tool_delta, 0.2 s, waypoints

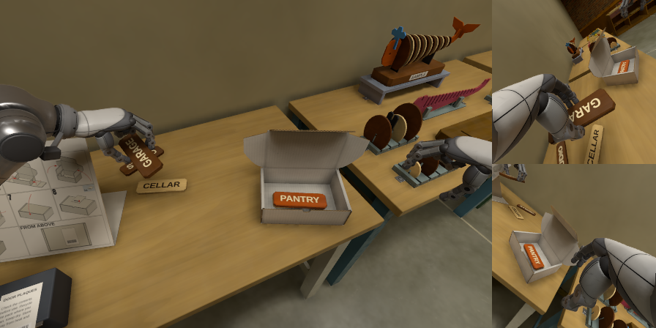R 391 401 339, -14 97 21, -51 -26 82, 75, tips 11 5 134, 26 97 136, 7 96 136, -10 43 71. L -261 402 430, 19 97 17, -72 25 -65, 46, tips 13 -17 134, 26 -79 136, 7 -80 135, -11 -47 60. Base. Head 8 46. Camera 639, 0 72 69, 100 0 0

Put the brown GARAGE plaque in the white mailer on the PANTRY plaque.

R502501499500499501501t500500500i500500500m500500500r500500498 L499502499500500500486t502475495i499511498m499511497r500501500 B500466514
